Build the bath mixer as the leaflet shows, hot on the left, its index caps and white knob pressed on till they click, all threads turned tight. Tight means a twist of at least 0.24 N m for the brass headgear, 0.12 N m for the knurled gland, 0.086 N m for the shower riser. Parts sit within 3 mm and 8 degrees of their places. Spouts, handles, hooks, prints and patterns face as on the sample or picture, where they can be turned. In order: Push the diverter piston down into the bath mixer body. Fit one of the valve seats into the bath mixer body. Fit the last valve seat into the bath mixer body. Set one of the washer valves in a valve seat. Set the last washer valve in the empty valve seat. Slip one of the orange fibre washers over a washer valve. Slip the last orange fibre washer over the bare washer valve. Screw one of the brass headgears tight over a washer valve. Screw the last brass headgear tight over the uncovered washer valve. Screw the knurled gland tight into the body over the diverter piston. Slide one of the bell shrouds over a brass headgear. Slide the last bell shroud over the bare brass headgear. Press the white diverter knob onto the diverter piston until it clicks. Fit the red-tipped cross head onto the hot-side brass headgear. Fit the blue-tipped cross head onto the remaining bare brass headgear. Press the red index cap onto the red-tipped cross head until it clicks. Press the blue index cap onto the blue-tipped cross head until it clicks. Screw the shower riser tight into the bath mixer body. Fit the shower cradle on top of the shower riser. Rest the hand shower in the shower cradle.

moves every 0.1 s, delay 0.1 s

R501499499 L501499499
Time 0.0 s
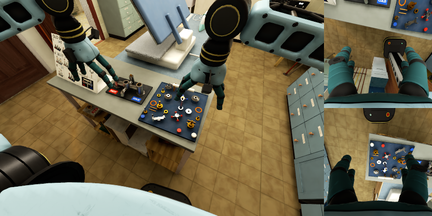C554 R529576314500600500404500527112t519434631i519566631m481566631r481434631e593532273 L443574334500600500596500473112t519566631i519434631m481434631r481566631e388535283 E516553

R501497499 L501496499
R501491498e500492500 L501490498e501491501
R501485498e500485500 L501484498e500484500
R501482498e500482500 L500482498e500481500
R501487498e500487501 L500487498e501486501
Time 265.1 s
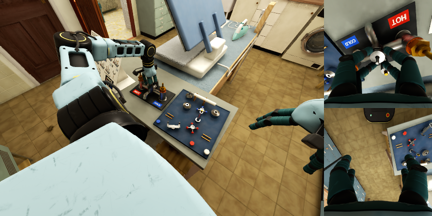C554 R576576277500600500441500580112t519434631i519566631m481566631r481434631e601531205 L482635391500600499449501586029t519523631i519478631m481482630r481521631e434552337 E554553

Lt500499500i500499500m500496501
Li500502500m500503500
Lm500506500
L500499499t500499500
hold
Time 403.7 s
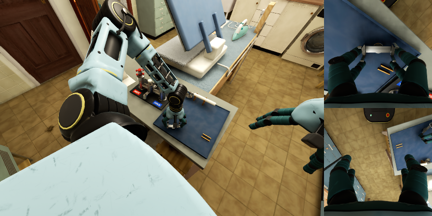C554 R575576278500600500441500580112t519434631i519566631m481566631r481434631e600531206 L516650333500600500400500508068t519543631i519459631m481463631r481536631e466538346 E554553

Lm500505500r500495500
Lm500505500r500495500
Lm500505500r500495500
Lm500505500r500495500
Lm500505500r500495500
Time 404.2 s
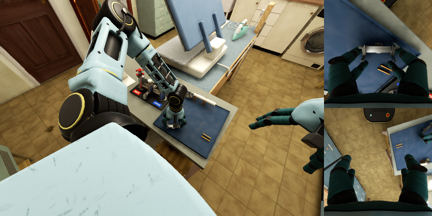C554 R575576278500600500441500580112t519434631i519566631m481566631r481434631e600531206 L516650333500600500400500508068t519543631i519459631m481470631r481529631e466538346 E554553

Lm500505500r500495500
Lm500505500r500495500
Lm500506500r500495500
Lm500506500r500495500
Lm500506500r500495500
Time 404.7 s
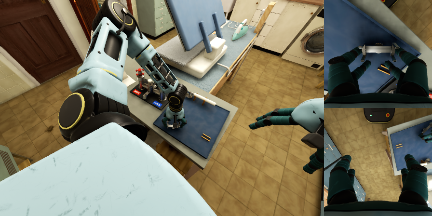C554 R575576278500600500441500580112t519434631i519566631m481566631r481434631e600531206 L516650333500600500400500508068t519543631i519459631m481477631r481522631e466538346 E554553

Lm500506500r500495500
Lm500506500r500495500
Lm500506500r500495500
Lm500506500r500495500
Lm500506500r500495500
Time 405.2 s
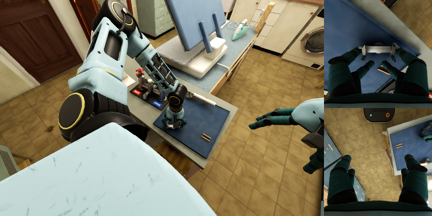C554 R575576278500600500441500580112t519434631i519566631m481566631r481434631e600531206 L516650333500600500400500508068t519543631i519459631m481485631r481516631e466538346 E554553

Lm500506500r500495500
Lm500506500r500495500
Lm500506500r500495500
Lm500506500r500495500
Lr500495500
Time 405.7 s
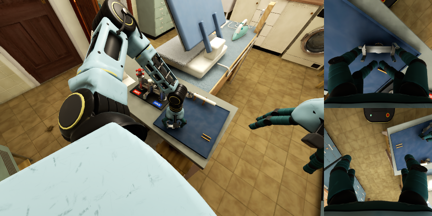C554 R575576278500600500441500580112t519434631i519566631m481566631r481434631e600531206 L516650333500600500400500508068t519543631i519459631m481493631r481509631e466538346 E554553

Lr500495500
Lt500491499i500515499m500513493r500488494
Lt500481498i500529495m500524485r500477486
Lt500474495i500539489m500533475r500469477
Lm500531476r500470478
Lt500473495i500540488m500533476r500469478
Lt500474495
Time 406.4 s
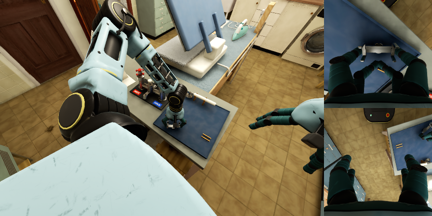C554 R575576278500600500441500580112t519434631i519566631m481566631r481434631e600531206 L516650333500600500400500508062t519540631i519461631m481496631r481505630e466538346 E554553

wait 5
L500493499
L499486501
L498479505500501500500
L496473511500502500500
L493469520500504500500
L491465527500506500500
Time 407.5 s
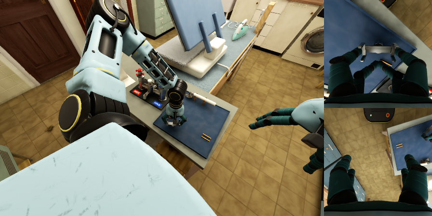C554 R575576278500600500441500580112t519434631i519566631m481566631r481434631e600531206 L515643336500600500400500509062t519540631i519461631m481496631r481505630e458535345 E554553

L489463535500508501500
L488461540500509501500
L487461544500510501500
L486462546501510500500
L484463547501510500500
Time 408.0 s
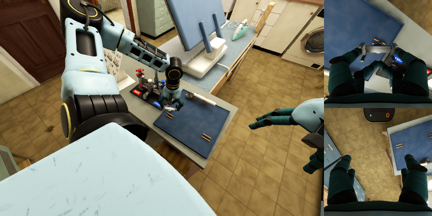C554 R575576278500600500441500580112t519434631i519566631m481566631r481434631e601531206 L510627352500600499402500521062t519540631i519461631m481496631r481505630e442536340 E554553

L484463548501510501500
L483464549501510501500
L483465549501510501500
L483466550501510501500
L483466550501511501500
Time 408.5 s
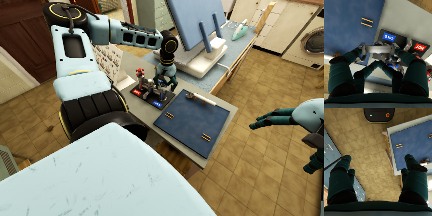C554 R576576278500600500441500580112t519434631i519566631m481566631r481434631e601531206 L504613373501600499406501535062t519540631i519461631m481496631r481505630e438537338 E554553

L483466550501511501500
L484467550501511500500
L484469549501510500500
L485472546501510500500
L487476541501509501500
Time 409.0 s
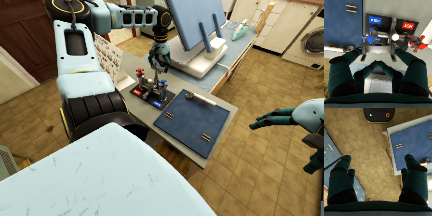C554 R576576278500600500441500580112t519434631i519566631m481566631r481434631e601531206 L497599394500600499413501550062t519540631i519461631m481496631r481505630e445532340 E554553

L489480534501507501500
L492486526502505500500
L494491518502504500500
L496496510
hold
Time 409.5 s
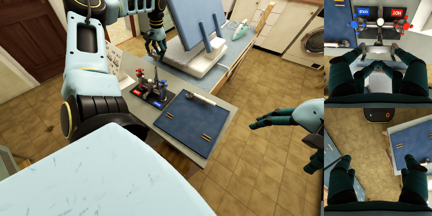C554 R575576278500600500441500580112t519434631i519566631m481566631r481434631e601531206 L493593407500600500418500557062t519540631i519461631m481496631r481505630e453531342 E554553

hold
hold
L500498498
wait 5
L499499497
hold
hold
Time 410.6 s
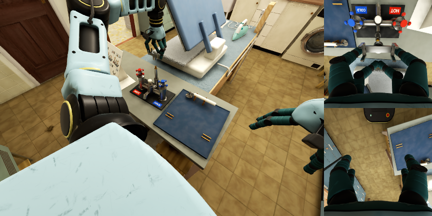C554 R575576278500600500441500580112t519434631i519566631m481566631r481434631e601531206 L493593408500600500418500558062t519540631i519461631m481496631r481505630e453531342 E554553

hold
L500505497
L500513497
L500520497
L500523498499500500500
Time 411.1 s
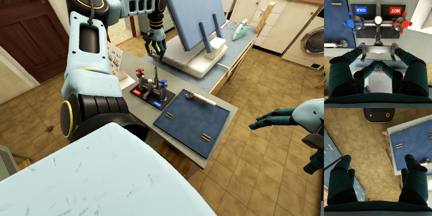C554 R575576278500600500441500580112t519434631i519566631m481566631r481434631e601531206 L493596408500600500418500558062t519540631i519461631m481496631r481505630e453531342 E554553

L500522498
L500520498
L499516498
L499511498
L499506498
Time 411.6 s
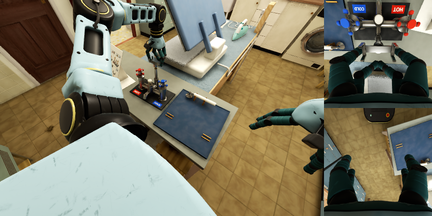C554 R575576278500600500441500580112t519434631i519566631m481566631r481434631e601531206 L493605407500600499418500558062t519540631i519461631m481496631r481505630e454534343 E554553

hold
hold
hold
L499503499
L499505500
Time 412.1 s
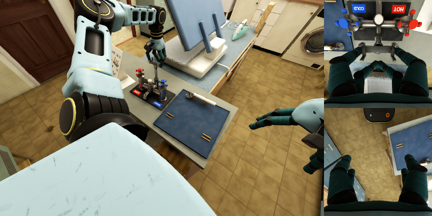C554 R575576278500600500441500580112t519434631i519566631m481566631r481434631e601531206 L493606408500600499418500558062t519540630i519461631m481496631r481505630e454535344 E554553

L499507500
L499508500
L499509499
L499508499
hold
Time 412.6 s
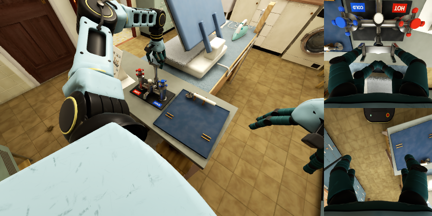C554 R575576278500600500441500580112t519434631i519566631m481566631r481434631e600531206 L493609408500600499418501558062t518540630i519461631m481496631r481505630e455536344 E554553

hold
hold
L498502499t500481498i500531493m500526484r500475485
L498500499t500493500i500511499m500509496r500491496
L498500499t500501500i500499500m500499500r500501500
Lt500503500i500497500m500497500r500503500
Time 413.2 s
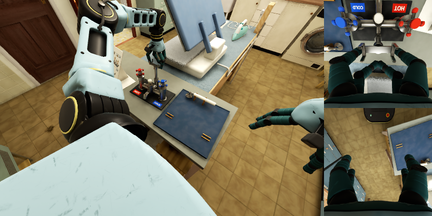C554 R575576278500600500441500580112t519434631i519566631m481566631r481434631e600531206 L493609408500600499418500558064t518540631i519460631m481495631r481506631e455536344 E554553

Lt500505500i500496500m500495499r500505499
Lt500517500i500485500m500473500r500527500
L500498498t500514500i500482499m500462500r500537500
Lt500506500i500488500m500466500
Lt500496500i500499500
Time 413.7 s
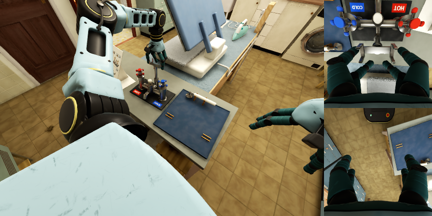C554 R575576278500600500441500580112t519434631i519566631m481566631r481434631e601531206 L493609408500600499418500558094t518555631i519445631m481469632r481532632e455536344 E554553

Lt500491500i500507500
L500498498i500510500r500504500
Li500509500
L500498498
Li500503500
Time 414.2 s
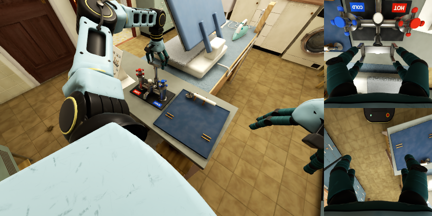C554 R575576278500600500441500580112t519434631i519566631m481566631r481434631e601531206 L493609408500600499418500558078t518546631i519452631m481455631r481546631e455536344 E554553

hold
L500499498
hold
L500496498
L500492498
L500488498
L500486497
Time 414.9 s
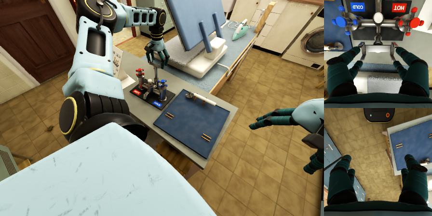C554 R575576278500600500441500580112t519434631i519566631m481566631r481434631e601531206 L494607408500600499418500558076t518546631i519454631m481455631r481546631e455535344 E554553

L500488497
hold
L500496498
hold
hold
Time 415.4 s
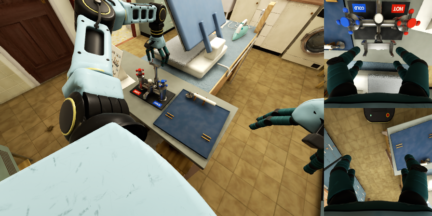C554 R575576278500600500441500580112t519434631i519566631m481566631r481434631e601531206 L494604408500600499418500558076t518546631i519454631m481455631r481546631e455534343 E554553

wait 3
L499499498
hold
hold
Lt500487500i500512500m500512500r500488500
L499499497
Lt500487500i500512500m500511500r500488500
Li500512500m500511500r500488500
Lt500495500i500505500m500505500r500495500
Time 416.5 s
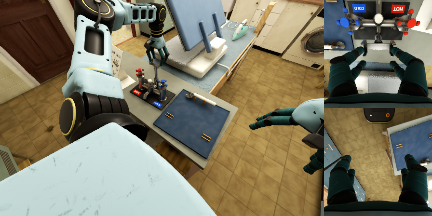C554 R575576278500600500441500580112t519434631i519566631m481566631r481434631e601531206 L494604408500600499418500558052t518533631i519465631m481465631r481535631e454534343 E554553

Lt500495500i500505500m500505500r500495500
Li500505499m500506499r500494499
Lt500487497i500520495m500520495r500480495
Lt500496500i500507499m500508499r500492499
Lt500502501i500498501m500497501r500503501
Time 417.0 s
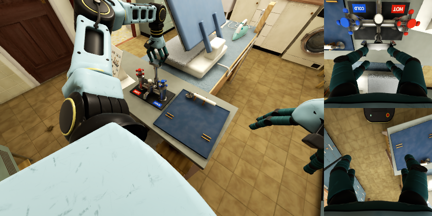C554 R575576278500600500441500580112t519434631i519566631m481566631r481434631e601531206 L494604408500600499418500558028t518523630i519479629m481479630r481521630e454534343 E554553

Lm500491502r500509502
hold
hold
hold
hold
L499502498
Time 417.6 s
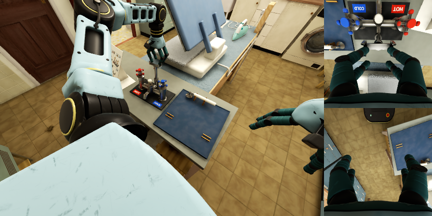C554 R575576278500600500441500580112t519434631i519566631m481566631r481434631e601531206 L494604408500600499418500558039t518528631i519473631m481473631r481527631e454534343 E554553

L499505499
L499508499
L498509499
L498512500
L497514501
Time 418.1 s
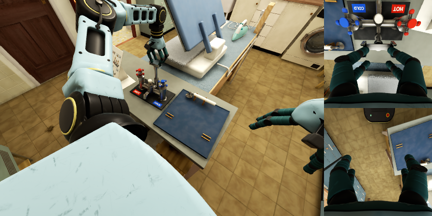C554 R575576278500600500441500580112t519434631i519566631m481566631r481434631e601532207 L494605409500600499418500558039t518528631i519473631m481473631r481527631e456535345 E554553

Lt500499500
L497514501i500499501
Li500498501
hold
Li500498502
hold
L498509500t501499501
L499502499
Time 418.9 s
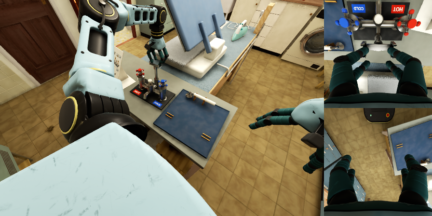C554 R576576278500600500441500580112t519434631i519566631m481566631r481434631e601532208 L494605410499600499418500558039t518528630i519473630m481473631r481527631e457535346 E554553

L499493499t501499502i500498502e495494497
L499485499
L499477498501500499500t500499501
L499473496t500500499i500501500
L500478496t499500499i500501499
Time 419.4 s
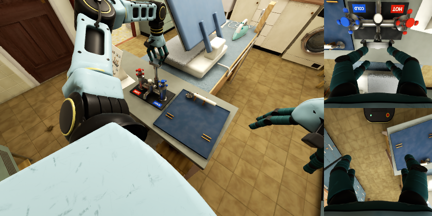C554 R575576278500600500441500580112t519434631i519566631m481566631r481434631e601531205 L494601408500600499418500558040t519527632i519471632m481473631r481527631e454532342 E554553

L500487497
hold
hold
hold
hold
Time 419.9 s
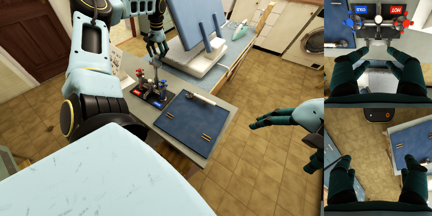C554 R575576278500600500441500580112t519434631i519566631m481566631r481434631e601531206 L494597408500600499419500558039t518527631i519472631m481473631r481527631e454531342 E554553

B500500499
B500500491
B499499476
B499499459
B498499445
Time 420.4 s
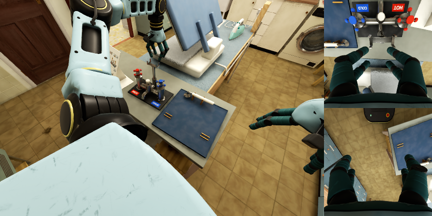C554 R576576277500600500441501580112t519434631i519566631m481566631r481434631e601531203 L494597408500600499418501558039t518527631i519472631m481473631r481527631e457531343 E554553

B498499437
B498498434
B498498435
B498499442
B498500453
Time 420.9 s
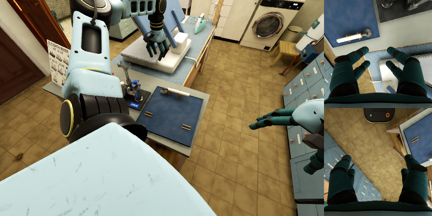C554 R575576278500600500441500580112t519434631i519566631m481566631r481434631e600531203 L494597408500600499419500558039t518527631i519472631m481473631r481527631e456531343 E554553

B499500468
B500499485
hold
hold
hold
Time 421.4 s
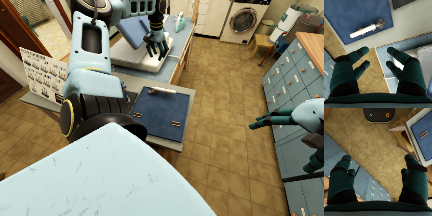C554 R575576278500600500441500580112t519434631i519566631m481566631r481434631e601531206 L493597408500600499419500558039t518527631i519472631m481473631r481527631e454531343 E554553

hold
hold
L501499496500504500500
L503500493500509500500
L506510489500517500500
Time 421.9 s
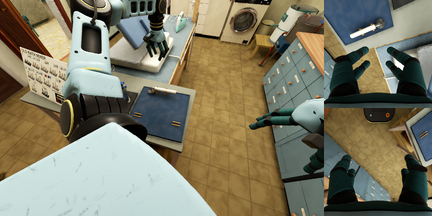C554 R575576278500600500441500580112t519434631i519566631m481566631r481434631e601531206 L494597408500600499420500560039t518527631i519472631m481473631r481527631e454531343 E554553

L509522484500525500500
L511535480501534500500
L514544477501540500500
L515550475500543499500
L515552474500544499500
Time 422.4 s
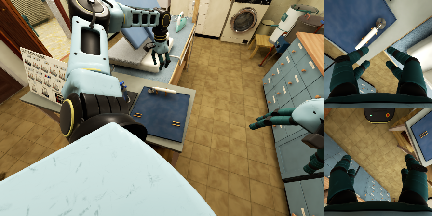C554 R575576278500600500441500580112t519434631i519566631m481566631r481434631e601531206 L498609401499600500452500588039t518527631i519472631m481473631r481527631e452534343 E554553

L515551474500543499500
L514549476500540499500
L512543479500535499500
L510536483500529499500
L507527487501521499500
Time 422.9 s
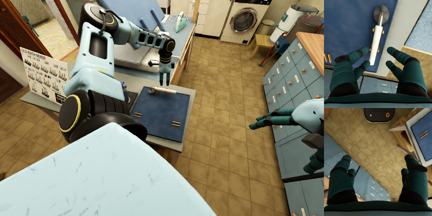C554 R575576278500600500441500580112t519434631i519566631m481566631r481434631e601531206 L505632391500600500513500599039t518527631i519472631m481473631r481527631e455540345 E554553

L504519491501514500500
L502510494
L501504497500503500500
hold
hold
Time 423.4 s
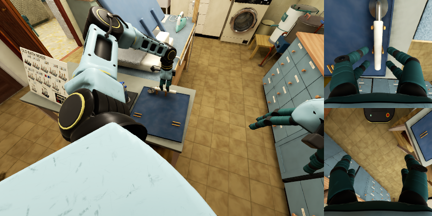C554 R575576278500600500441500580112t519434631i519566631m481566631r481434631e601531206 L506637389500600500525500597039t518527631i519472631m481473631r481527631e457542346 E554553

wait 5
L499498499
hold
hold
hold
L500506498i500501500e509498501
L501512498e514497501
L501517498
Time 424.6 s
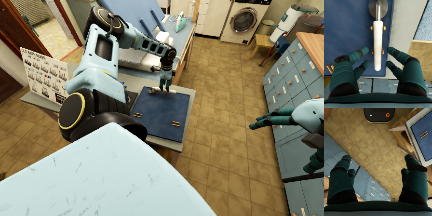C554 R575576278500600500441500580112t519434631i519566631m481566631r481434631e601531206 L506639390500600500525500597038t518527631i519473631m481473631r481527631e459541346 E554553

L500518498
L499516498
L499512499
L500507499
L500502499
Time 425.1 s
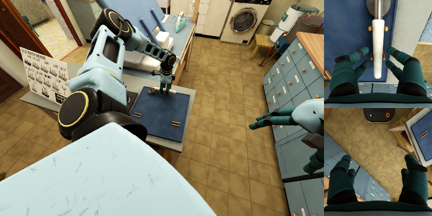C554 R575576278500600500441500580112t519434631i519566631m481566631r481434631e601531206 L506645390500600500525500597038t518527631i519473631m481473631r481527631e463543347 E554553

hold
hold
Lt500495500i500505500m500505500r500495500
hold
Lt500495500i500505500m500505500
Lt500495500i500505500m500505500r500495500
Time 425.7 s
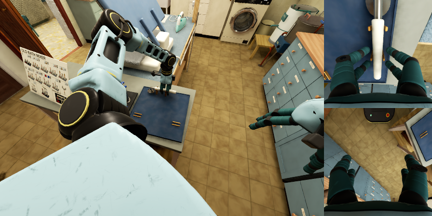C554 R575576278500600500441500580112t519434631i519566631m481566631r481434631e601531206 L506645390500600500525500597032t518524631i519476631m481476631r481524631e463544347 E554553

Lt500495500i500505500m500505500r500495500
Lt500495500i500505500m500505500
Lt500495500i500505500m500505500r500495500
Lt500495500i500505500m500505500r500495500
Lt500499500i500501500m500501500
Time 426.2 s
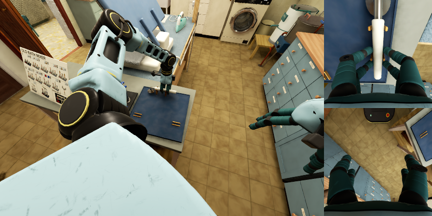C554 R575576278500600500441500580112t519434631i519566631m481566631r481434631e601531206 L506645390500600500525500597018t518517632i519482632m481482631r481517631e463544347 E554553

Lt500497499i500505499m500504499r500497499
Lt500492496i500513495m500512495r500490496
Lt500487495i500520492m500519492r500483493
Lt500486494i500521490m500520491r500481492
Lt500487495
Li500520491
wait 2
L500492498
L499485498
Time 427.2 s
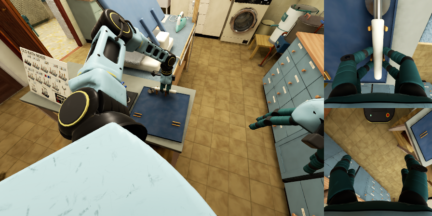C554 R575576278500600500441500580112t519434631i519566631m481566631r481434631e601531206 L506645390500600500525500597015t518515631i519484631m481484631r481516631e462543346 E554553

L498475499500498499500
L495467500501494500500
L487462503500484500500
L478460506500473500500e477486493
L468460510500462500500e471490491
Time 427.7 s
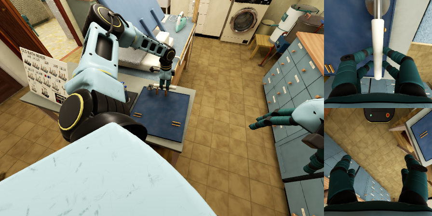C554 R575576278500600500441500580112t519434631i519566631m481566631r481434631e601531206 L504634390501600500515500599015t518515631i519484631m481484631r481516631e454539344 E554553

L461461512500455501500
L455463512500450501500
L451465512499447501500e467502487
L448467511499446501500e473496487
L446469510499445501500e481483486
